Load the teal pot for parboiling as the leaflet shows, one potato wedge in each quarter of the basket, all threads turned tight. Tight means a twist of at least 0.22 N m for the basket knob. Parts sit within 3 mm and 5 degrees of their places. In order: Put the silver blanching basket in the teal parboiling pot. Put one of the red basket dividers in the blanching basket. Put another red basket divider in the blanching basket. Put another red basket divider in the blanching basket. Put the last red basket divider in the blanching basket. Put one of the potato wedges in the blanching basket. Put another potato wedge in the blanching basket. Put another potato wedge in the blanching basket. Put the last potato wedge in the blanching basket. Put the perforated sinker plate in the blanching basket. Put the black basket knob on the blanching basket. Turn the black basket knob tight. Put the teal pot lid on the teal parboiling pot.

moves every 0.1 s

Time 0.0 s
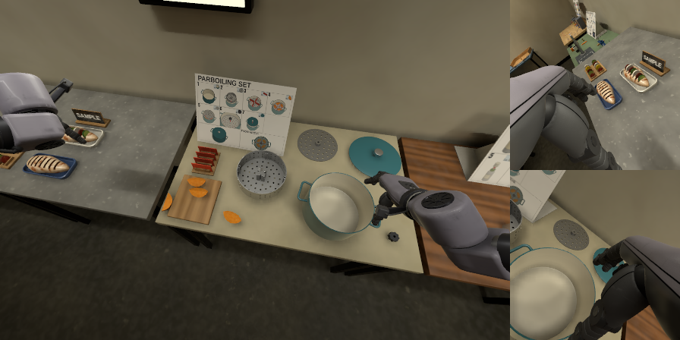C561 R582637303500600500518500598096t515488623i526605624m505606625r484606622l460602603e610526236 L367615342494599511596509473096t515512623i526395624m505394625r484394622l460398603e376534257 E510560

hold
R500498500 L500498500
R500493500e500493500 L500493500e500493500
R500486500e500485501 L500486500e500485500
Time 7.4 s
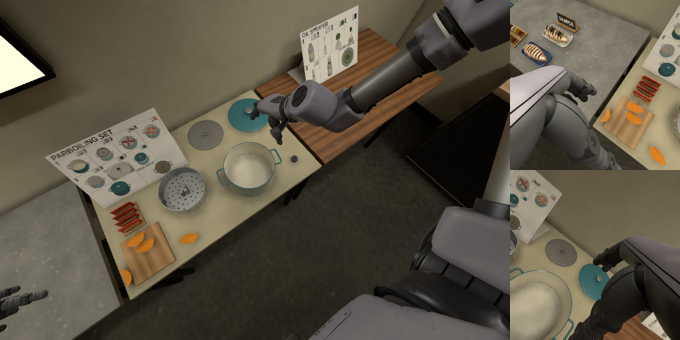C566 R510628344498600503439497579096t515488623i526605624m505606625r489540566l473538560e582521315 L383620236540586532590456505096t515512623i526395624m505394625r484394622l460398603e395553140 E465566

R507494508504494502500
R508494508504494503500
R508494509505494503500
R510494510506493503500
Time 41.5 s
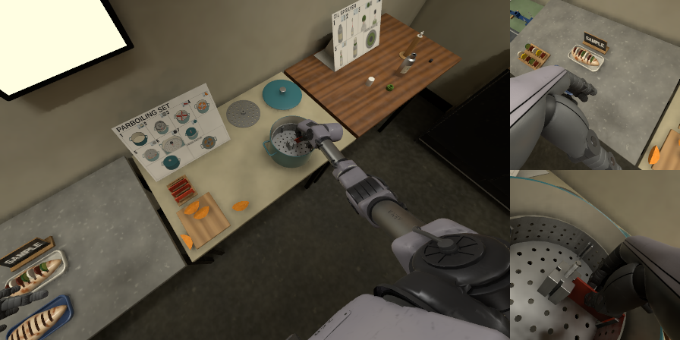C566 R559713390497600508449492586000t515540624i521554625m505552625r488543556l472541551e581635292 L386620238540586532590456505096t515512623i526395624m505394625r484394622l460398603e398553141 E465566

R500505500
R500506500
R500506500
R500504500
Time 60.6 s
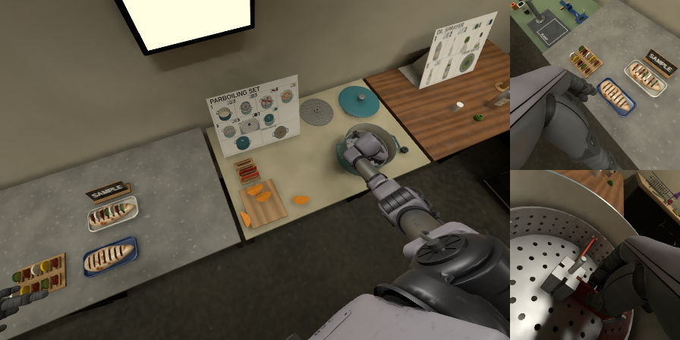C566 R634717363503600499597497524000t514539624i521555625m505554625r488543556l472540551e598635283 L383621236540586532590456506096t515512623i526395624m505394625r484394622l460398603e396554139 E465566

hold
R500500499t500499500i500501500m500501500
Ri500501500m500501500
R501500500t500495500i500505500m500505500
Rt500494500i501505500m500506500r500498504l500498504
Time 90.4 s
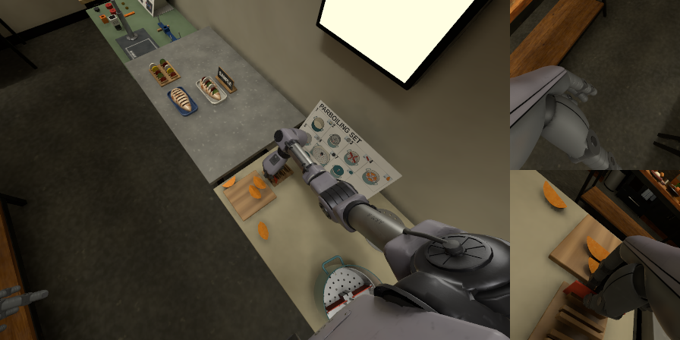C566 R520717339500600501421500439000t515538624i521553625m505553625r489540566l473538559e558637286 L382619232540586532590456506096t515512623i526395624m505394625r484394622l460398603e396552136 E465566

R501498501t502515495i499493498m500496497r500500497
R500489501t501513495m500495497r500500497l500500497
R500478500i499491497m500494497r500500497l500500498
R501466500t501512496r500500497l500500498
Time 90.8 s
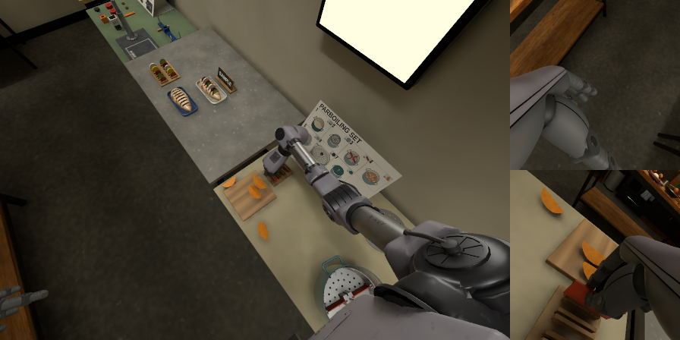C566 R520710339500600501421501439000t515540623i521553626m505553624r489540562l473538556e560638284 L382619232540586532590456506096t515512623i526395624m505394625r484394622l460398603e396552135 E465566

R504459499501500500500r500500497l500500498
R514457495508500502500r500500497l500500498
R526459490515499503500
R535463485520499504500r500501498l500501498
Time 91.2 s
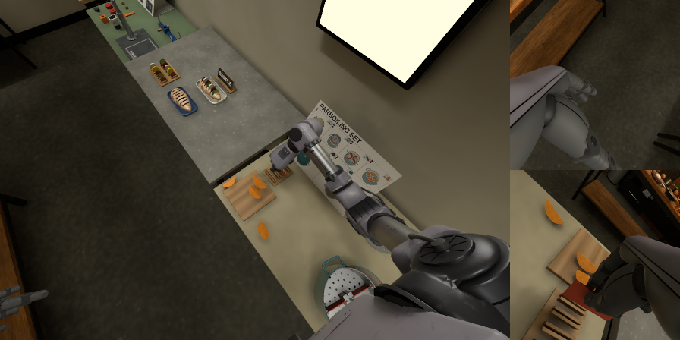C566 R528692337498599517421508439000t515540624i521553626m505553625r489540558l473538553e577641277 L382619232540586532590456506096t515512623i526395624m505394625r484394622l460398603e396552135 E465566

R538465485522499506500
R531473486518498506500
R523479489514498504500r500501499l500501499
R511489494508499503500
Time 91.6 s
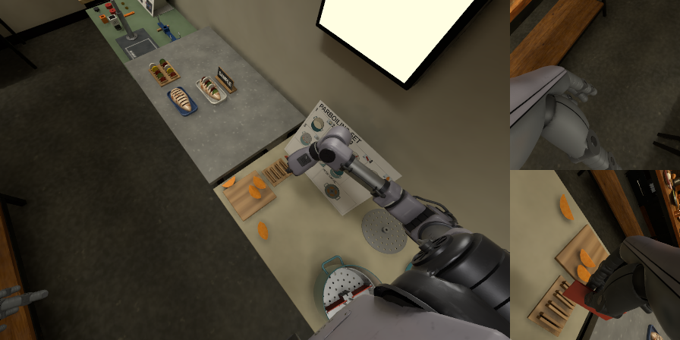C566 R539681333491591541421519441000t515540624i521553626m505553625r488541557l472539552e610630268 L382619232540586532590456506096t515512623i526395624m505394625r484394622l460398603e396552135 E465566

hold
Rr500501499l500501499
R500500501
hold
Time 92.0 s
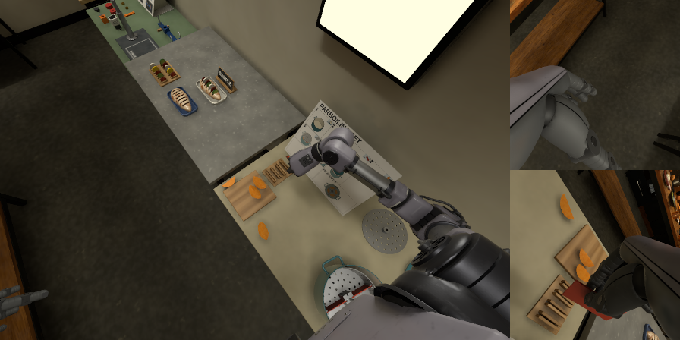C566 R540680333490591541421518441000t515540624i521553626m505553625r488542556l472540551e613628268 L382619232540586532590456506096t515512623i526395624m505394625r484394622l460398603e396552135 E465566

B494503495
B483509485
B470516473
B459523462
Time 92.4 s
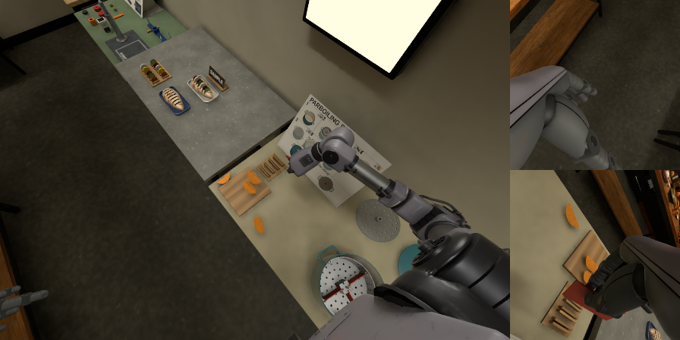C566 R546687331491591541420518443000t515540624i521553626m505553625r488542556l472540551e617635268 L387625233541586531590456504096t515512623i526395624m505394625r484394622l460398603e399558137 E465566

B452527455
B448530452
R500500499 B450529454
B455526458
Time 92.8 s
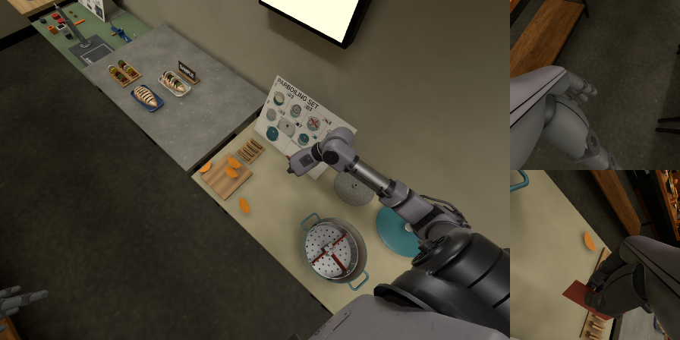C566 R543688332491591541420518442000t515540624i521553626m505553625r488542556l472540551e614635271 L384626234541586531590456505096t515512623i526395624m505394625r484394622l460398603e397559139 E465566

B463521465
B476514477
B489506489
hold
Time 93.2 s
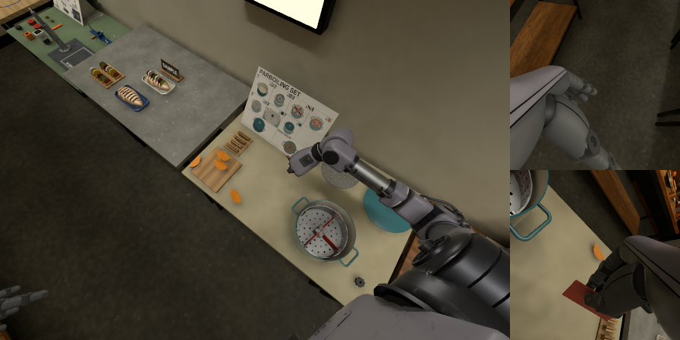C566 R542684335490591541421518441000t515540624i521553626m505553625r488542556l472540551e615632270 L384623234540586532590456506096t515512623i526395624m505394625r484394622l460398603e398555138 E465566

hold
hold
hold
hold
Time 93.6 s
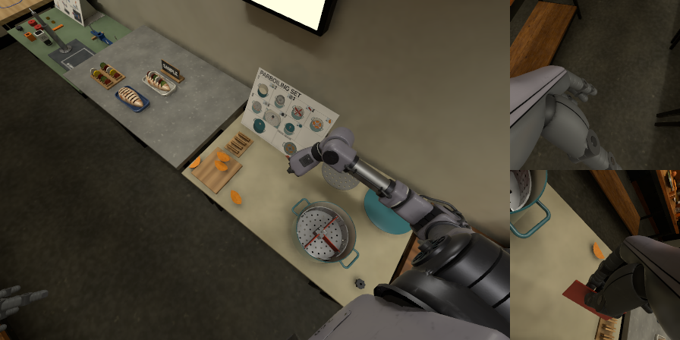C566 R542684335490591541421518441000t515540624i521553626m505553625r488542556l472540551e615632270 L384623234540586532590456506096t515512623i526395624m505394625r484394622l460398603e398556138 E465566

R505500488497500499500
R510500474493500498500
R517501461490500498500
R520501453488499497500
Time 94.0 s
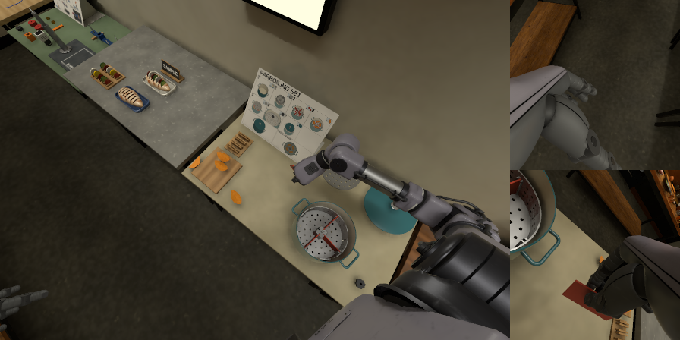C566 R547685322493595531422514439000t515540624i521553626m505553625r488542556l472540551e622626268 L384623234540586532590456506096t515512623i526395624m505394625r484394622l460398603e398556138 E465566

R523501447486499497500
R522501445485499497500
R523501444485499497500
R521503447486500497500
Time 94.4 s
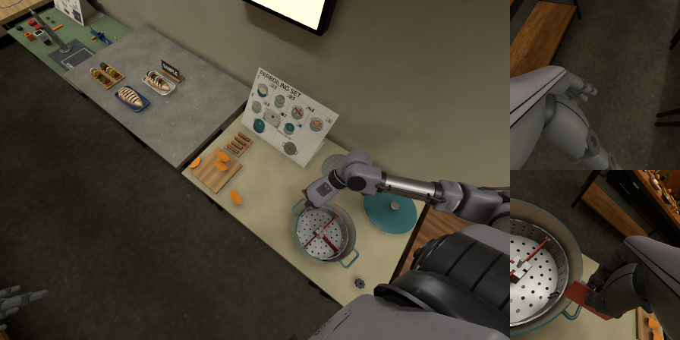C566 R557685298497599512423505436000t515540624i521553626m505553625r488542556l472540551e636606271 L384623234540586532590456506096t515512623i526395624m505394625r484394622l460398603e398556138 E465566

R519512455488500497500
R514523467490500498500
R506531482
R501532495
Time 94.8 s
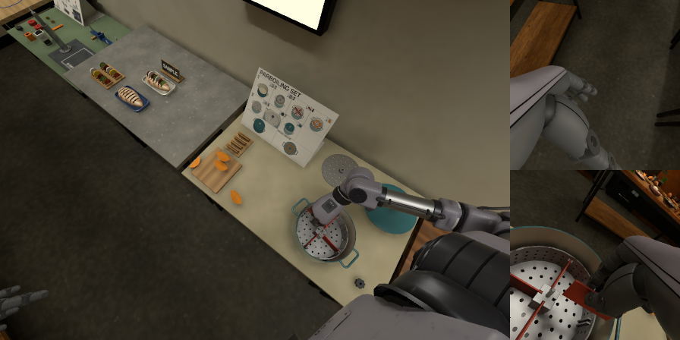C566 R562696286499600500423500436000t515540624i521553626m505553625r488542556l472540551e637610261 L384623234540586532590456506096t515512623i526395624m505394625r484394622l460398603e398556138 E465566

R500530500
R500524500
R500514500
hold
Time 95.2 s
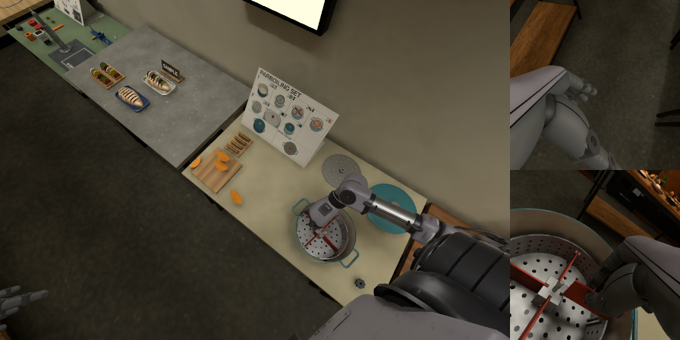C566 R561704286499600500423500436000t515540624i521553626m505553625r488542556l472540551e629624250 L384623234540586532590456506096t515512623i526395624m505394625r484394622l460398603e398556138 E465566

hold
Rt503513495i499491496m500495498
R500500500499500500500
R501501501496500500500
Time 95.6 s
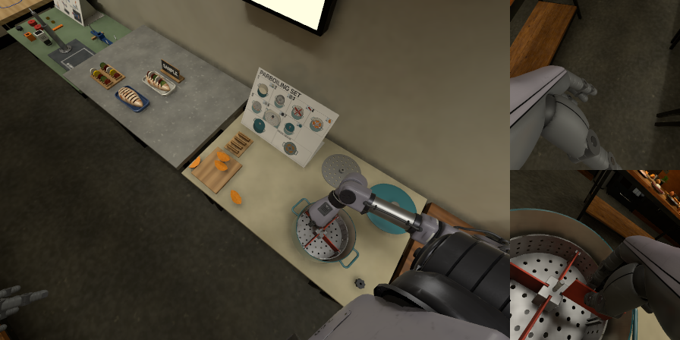C566 R561704286500600499423499436000t515540624i521553625m505553625r488542556l472540551e629624250 L384623234540586532590456506096t515512623i526395624m505394625r484394622l460398603e398556138 E465566

R501501502494500501500
R500501501495500501500
R500502500
R500504499
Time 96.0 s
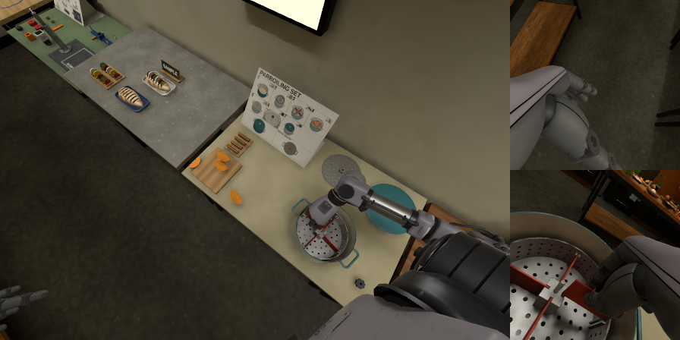C566 R562705286499600493423495436000t515540624i521553625m505553625r488542556l472540551e628625252 L384623234540586532590456506096t515512623i526395624m505394625r484394622l460398603e398556138 E465566

R500505501
R500505501
R500505500
R500506499t501512496
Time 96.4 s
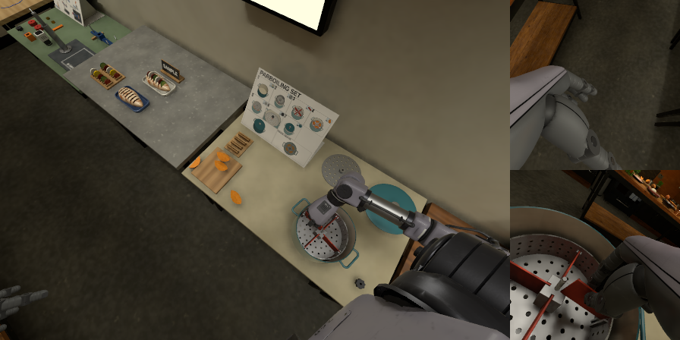C566 R562707286499600493423495436000t515540624i521552625m505553625r488542556l472540551e626627251 L384623234540586532590456506096t515512623i526395624m505394625r484394622l460398603e398556138 E465566

R501507499
R501507499
R500499500
hold
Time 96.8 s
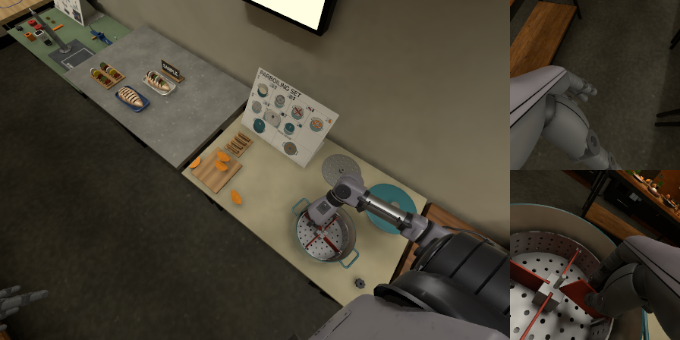C566 R561708286499600493423495436000t514539624i521552625m505553625r488542556l472540551e625628251 L384623234540586532590456506096t515512623i526395624m505394625r484394622l460398603e398556138 E465566

hold
hold
hold
R501500500
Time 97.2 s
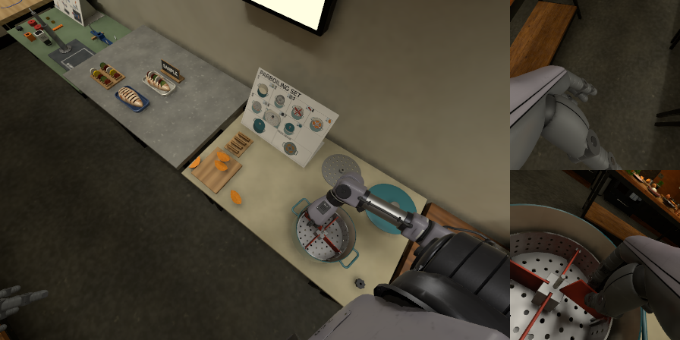C566 R561708286499600493423495436000t514539624i521552625m505553625r488542556l472540551e625628251 L384623234540586532590456506096t515512623i526395624m505394625r484394622l460398603e398556138 E465566

hold
R500493500
R500484500t503513495i499492497
R501482500
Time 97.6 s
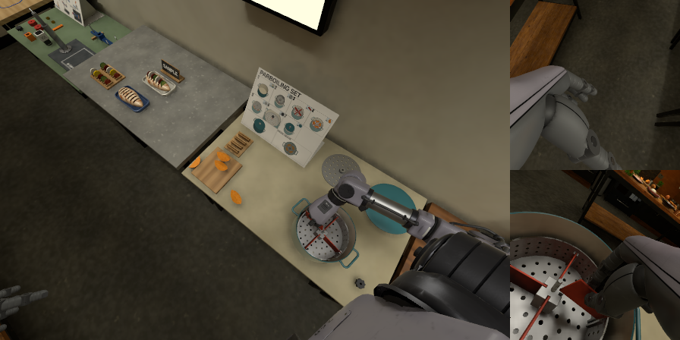C566 R562704286499600493423495436000t515539624i521553625m505553625r488542556l472540551e628625253 L384623234540586532590456506096t515512623i526395624m505394625r484394622l460398603e398556138 E465566

R500485500
R500491499
hold
hold
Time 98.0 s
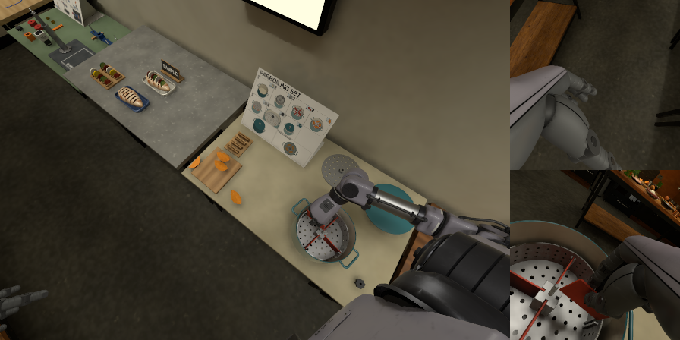C566 R562700286499600493423495436000t515540624i521553625m505553625r488542556l472540551e631620256 L384623234540586532590456506096t515512623i526395624m505394625r484394622l460398603e398556138 E465566

hold
R500501500501500501500
R500503500503500503500
R501504499505499505500
R502505498506499506500
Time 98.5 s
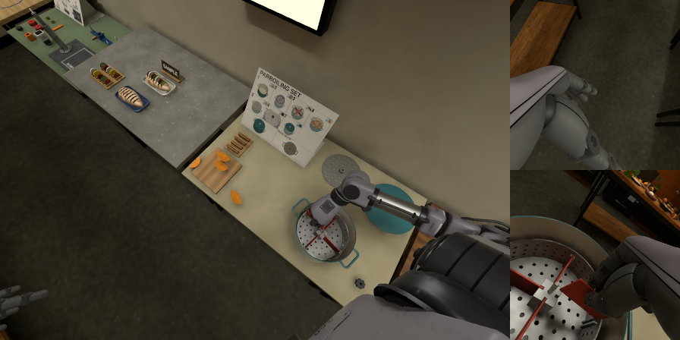C566 R562701286495600497424494436000t515540624i521553625m505553625r488542556l472540551e632619255 L384623234540586532590456506096t515512623i526395624m505394625r484394622l460398603e398556138 E465566

R501505499506499505500
R501505499506499505500
R501505498506499506500
R502505498505500505500
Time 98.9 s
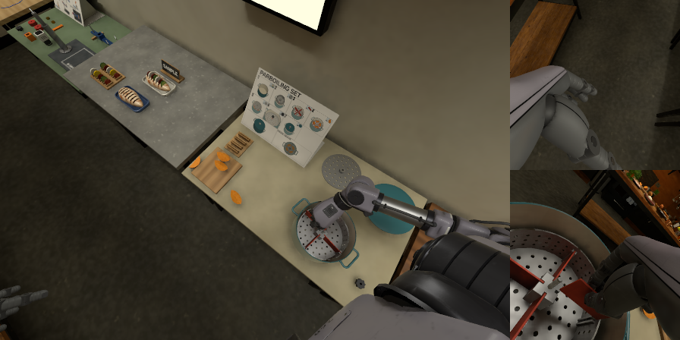C566 R562704285487599506425494434000t515540624i521553625m505553625r488542556l472540551e635616253 L384623234540586532590456506096t515512623i526395624m505394625r484394622l460398603e398556138 E465566

R501505499504500504500
R500504500
R499504500
R499504500
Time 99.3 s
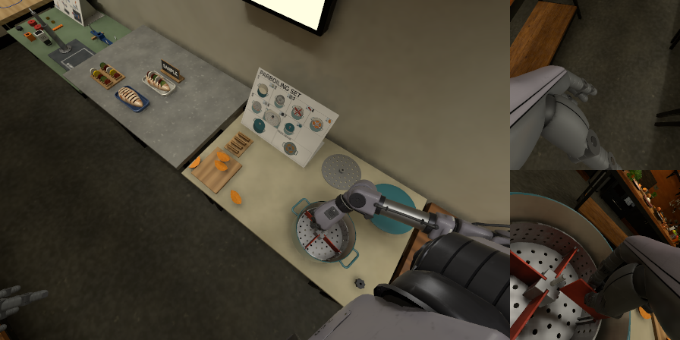C566 R562706285483598509425494434000t515540624i521553625m505553625r488542556l472540551e635616252 L384623234540586532590456506096t515512623i526395624m505394625r484394622l460398603e398556138 E465566

R500505500
R500505500
R500505500
R500506500
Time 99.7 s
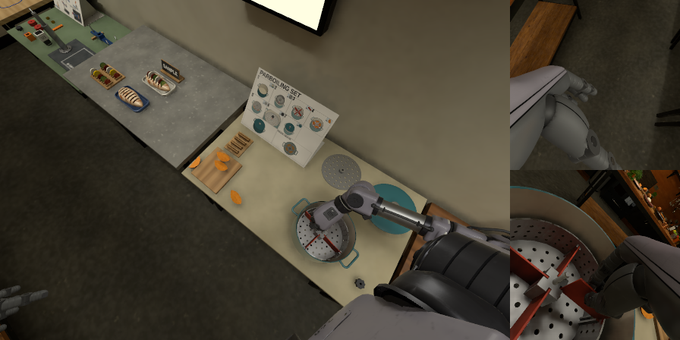C566 R562708285483598509426494434000t515540624i521553625m505553625r488542556l472540551e633619250 L384623234540586532590456506096t515512623i526395624m505394625r484394622l460398603e398556138 E465566

R500506500
R500506500
R500505500
R499505500
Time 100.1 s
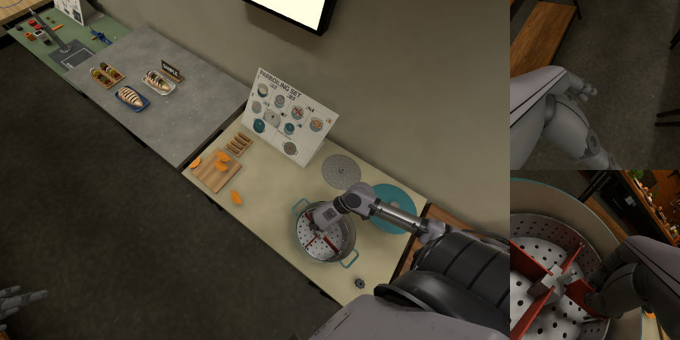C566 R562710285483598509426494434000t515540624i521553625m505553625r488542556l472540551e631621248 L384623234540586532590456506096t515512623i526395624m505394625r484394622l460398603e398556138 E465566

R499506500
R500506500
R500506500
R500505500
